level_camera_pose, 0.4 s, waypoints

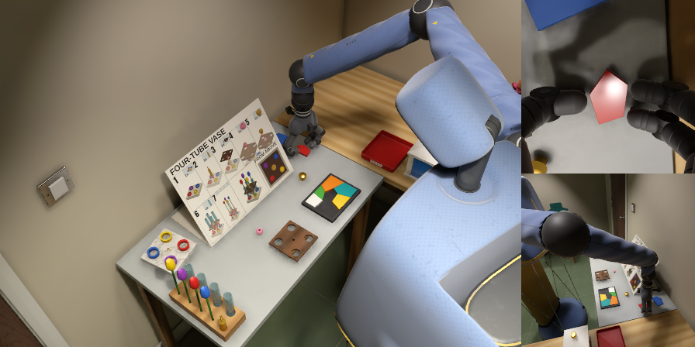R 79 1448 1395, 1 100 0, 82 -1 58, 39, tips 0 -32 159, 15 30 160, -15 30 160. Base. Camera 1460, -4 75 66, 100 5 0
R520862599501600500582499558039t500500500i500500500m500500500 B500500500

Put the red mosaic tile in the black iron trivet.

R520863599501600500582499558038t500503500i500498500m500498500
